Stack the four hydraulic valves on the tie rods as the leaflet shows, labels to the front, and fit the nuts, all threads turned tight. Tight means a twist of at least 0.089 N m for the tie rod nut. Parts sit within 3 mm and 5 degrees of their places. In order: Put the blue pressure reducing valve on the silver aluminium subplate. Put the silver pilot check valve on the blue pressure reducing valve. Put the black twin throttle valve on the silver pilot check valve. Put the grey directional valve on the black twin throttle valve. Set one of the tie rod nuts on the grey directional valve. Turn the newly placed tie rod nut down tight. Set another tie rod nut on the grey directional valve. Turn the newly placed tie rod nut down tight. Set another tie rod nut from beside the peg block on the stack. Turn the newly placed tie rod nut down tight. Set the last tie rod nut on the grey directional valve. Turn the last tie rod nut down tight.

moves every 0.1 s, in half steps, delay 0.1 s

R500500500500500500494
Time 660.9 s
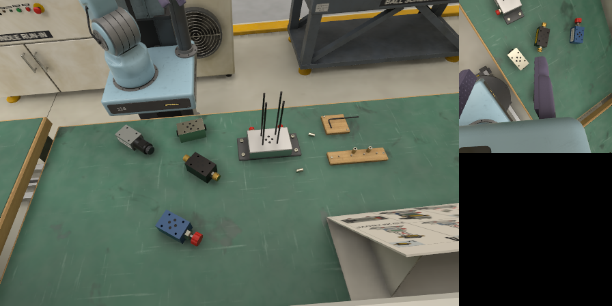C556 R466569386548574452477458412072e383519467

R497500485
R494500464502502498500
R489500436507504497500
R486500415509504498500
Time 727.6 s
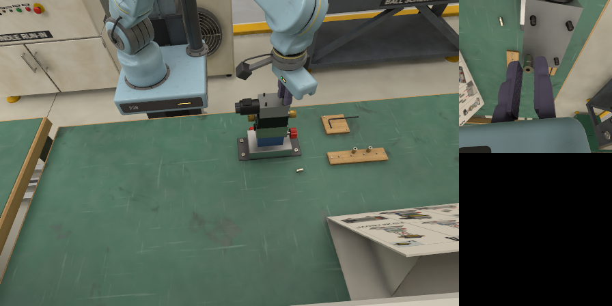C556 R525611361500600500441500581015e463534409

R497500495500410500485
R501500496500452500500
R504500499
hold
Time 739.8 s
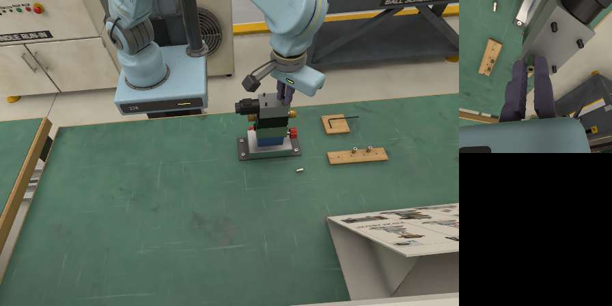C556 R525612361500600500443500582009e464535409

R503500503500606500500
R506500501500608500500e523502526
R506500501502608500500
R504500501502608500500
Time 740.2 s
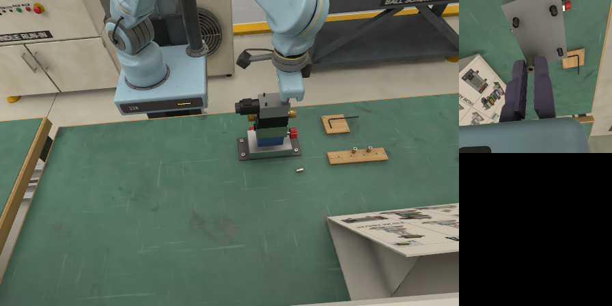C556 R526611361500600500520500598009e468536414

R504502499502612500500
R504502499502614500500
R502502498502612500500e528510522
R503502497502612500500
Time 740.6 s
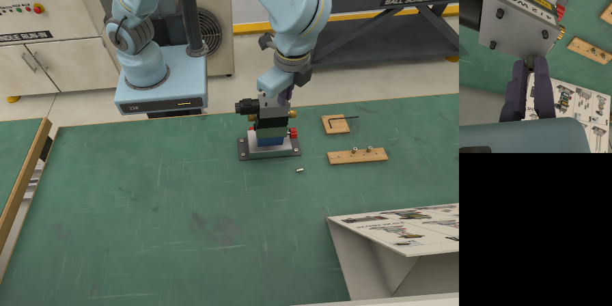C556 R527611360500600500587500550009e473537418

R503502497502614500500
R501502496502614500500
R501502496502614500500
R498502498502616498500e531518525
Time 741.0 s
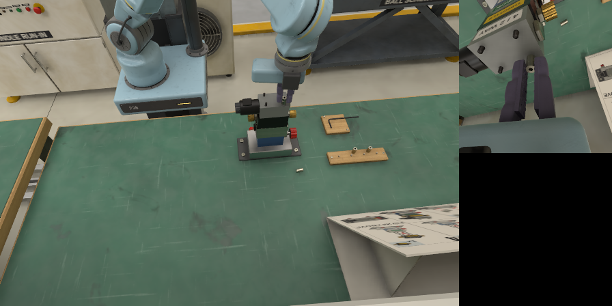C556 R527611359500600500594500465009e479540422

R498502498502616498500
R497504497502618500500
R496504499502618500500
R496504499502616500500
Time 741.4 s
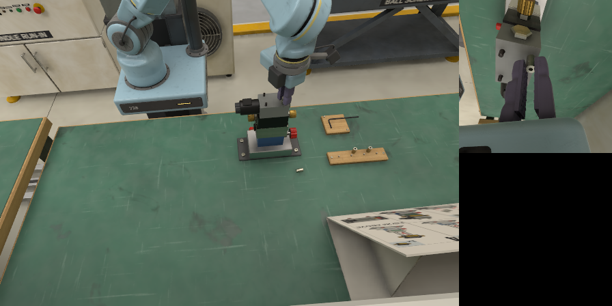C556 R526611359500600500532500405009e486545428

R496504501502618500500
R496504501500618500500
R496504501500606500500e538536525
R496504499500564500500
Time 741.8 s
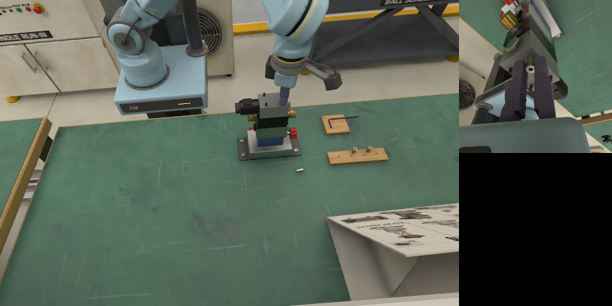C556 R525611359500600500444500417009e493551433

R497504495500510500510
R501504494500448500506
R504504493500402500500
R505498497498384500500
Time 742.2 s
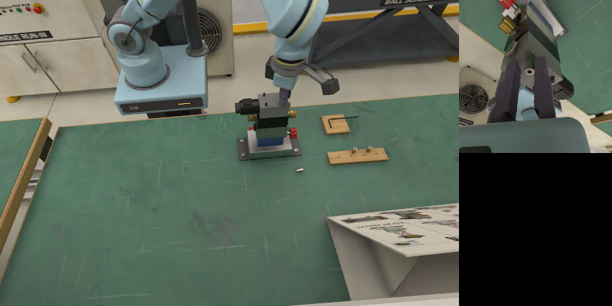C556 R526612358500600500487500401015e491549430

R508498500498382500500
R510498502498382500500
R507498504500382500500
R505498505500384500500e476482480
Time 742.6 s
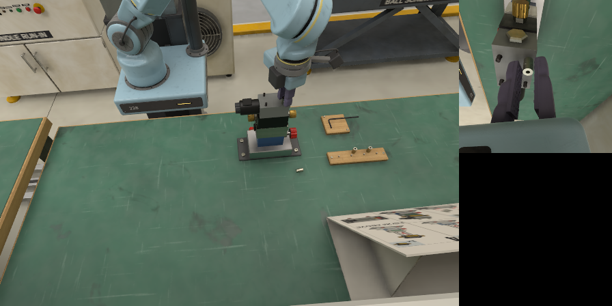C556 R527612358500600500561500421015e483543425

R505500505498384500500
R502500509498382500500
R500500508498384502500
R501500506498382502500
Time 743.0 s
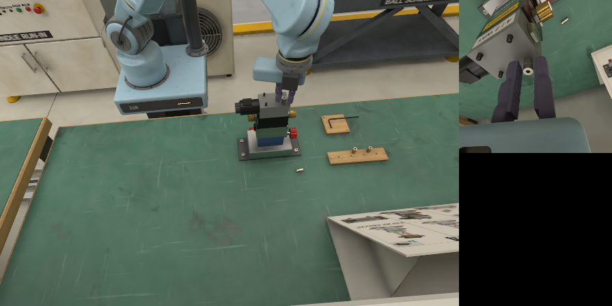C556 R528612360500600500600500498015e477539420

R498500508500384500500
R494498507500388500500
R495498505498390500500e478492487
R495500505498388500500
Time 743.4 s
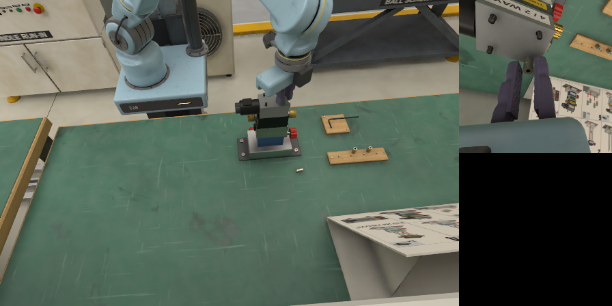C556 R527612361500600500565500576015e471537416

R493500505500388500500
R494500501500390500500
R494500499498392500500
R494500499498394500500
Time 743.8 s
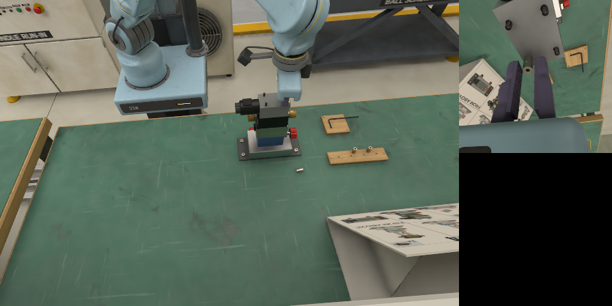C556 R526612362500600500488500599015e466535412

R492498498498394500500
R493500496500394500500
R495500497500394500500e485500482
R497500495500410500485
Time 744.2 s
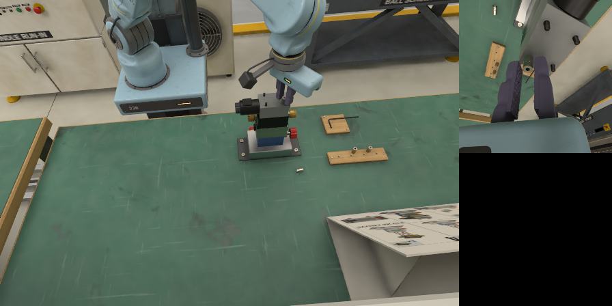C556 R524612361500600500420500559015e462535407

R501500496498452500500
R503502497500486500500
R502502498
hold
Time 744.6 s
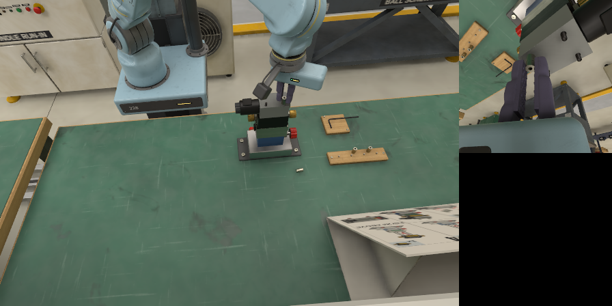C556 R525612360500600500409500541010e462535406

hold
hold
hold
R502502502500546500500
R503502503500590500500
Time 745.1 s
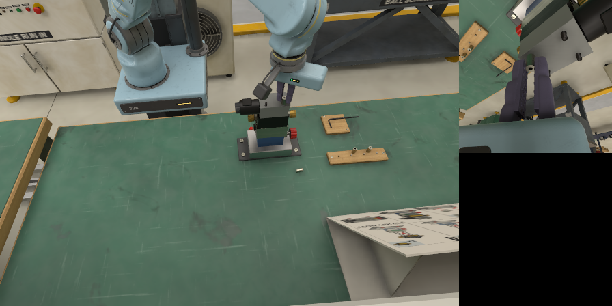C556 R525612360500600500415500553009e462535407

R503502503500606500500
R503502503502606500500
R503502503502606500500
R504502501502606500500e524502524
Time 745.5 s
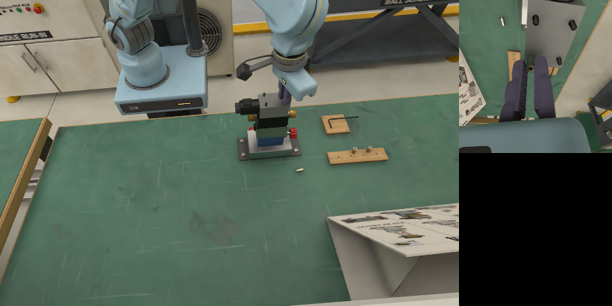C556 R526611361500600500479500598009e466535411

R504502501502608500500
R504502501502612500500
R504502499502612500500
R502502498502612500500
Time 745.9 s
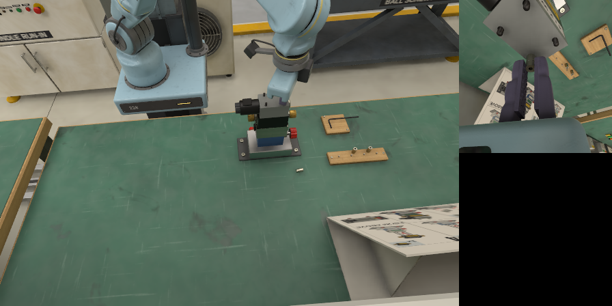C556 R527611361501600500559500581009e470536415

R502502498502610500500
R502502498502614500500e530514523
R500504498502612500500
R500504498502616500500
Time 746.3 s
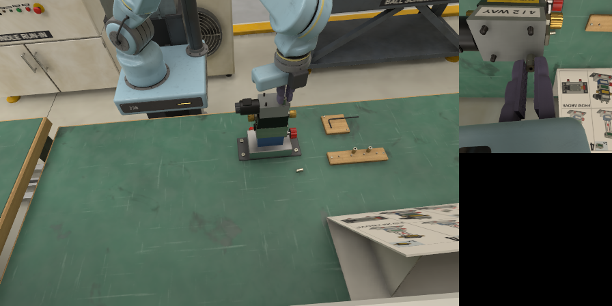C556 R527611360500600499600500508009e476538420

R500504498504616499500
R498504498504618499500e532518523
R498504498502618500500
R498504500502616500500
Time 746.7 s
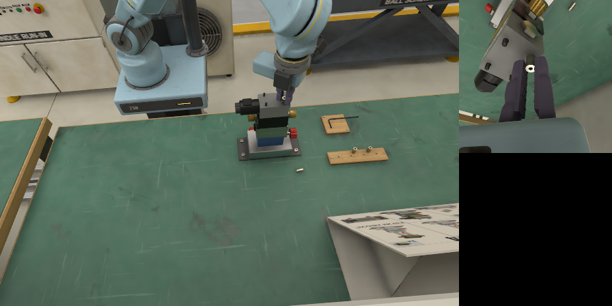C556 R527611359500600500561500421009e482542425

R498504500502618500500
R498504500502616500500
R498506502500616500500e537532529
R498506502500620500500
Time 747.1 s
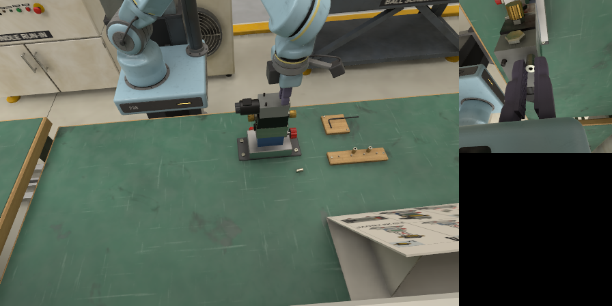C556 R526611359500600500488500401009e489547430

R498506502500608500500
R498506500500562500500
R499506496500508500510
R501506494500448500506
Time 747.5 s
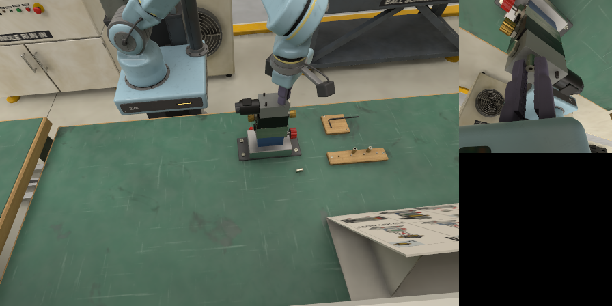C556 R525611359500600500443500417010e493551433

R506504493498402500500
R507498497498386498500
R508498500500382500500e471474475
R508498502500382500500e472478478
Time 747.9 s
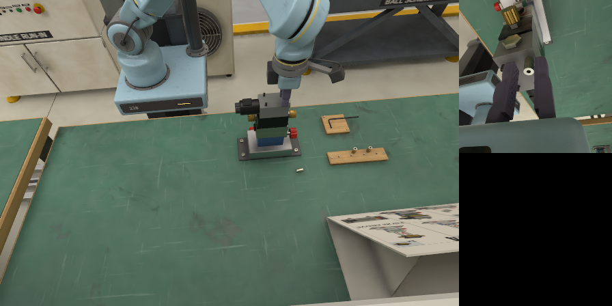C556 R527612358500600500531500405019e487546427

R507498506500382500500e470478477
R505498505498382500500e470480477
R505500505498382500500
R505500507500382500500
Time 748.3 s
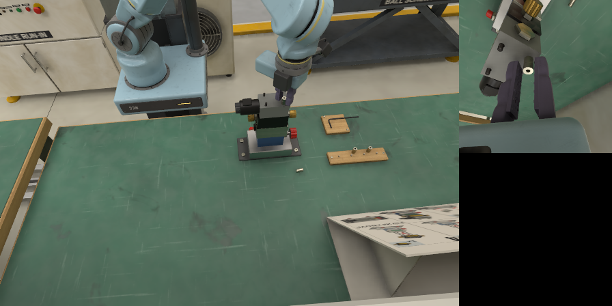C556 R528612359500600500589500455015e480541423

R503498507500384500500
R500498508498386500500
R498500508498386500500
R496500507498388500500
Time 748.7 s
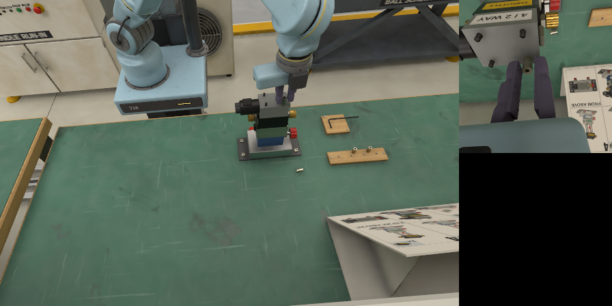C556 R528612361500600500592500540015e474538418

R495500505498390500500e480490487
R493498505498390500500
R495500505500388502500
R494500501500390502500
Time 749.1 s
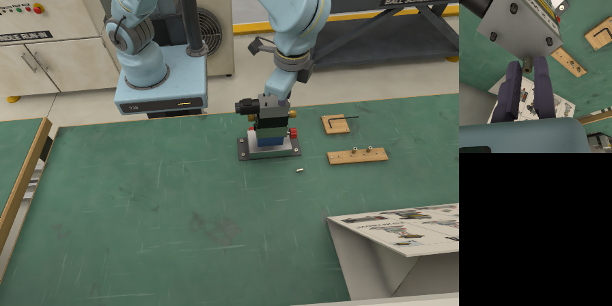C556 R527612362500600500531500595015e469536414

R494500501498390500500
R492500498498392498500
R492500498500394500500
R493500496500396500500
